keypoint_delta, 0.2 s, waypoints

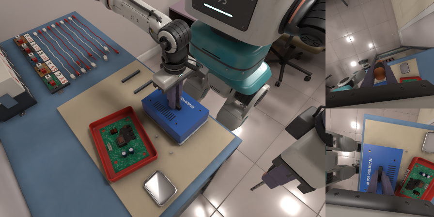R 16 519 384, 0 100 0, -74 0 -67, 14. L 195 361 95, 0 100 0, -85 0 -53, 29. Base. Camera 614, -4 82 57, 100 5 0

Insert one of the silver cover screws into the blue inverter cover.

R500497499490500493510500511 L499499501526500514477500483 B500500500
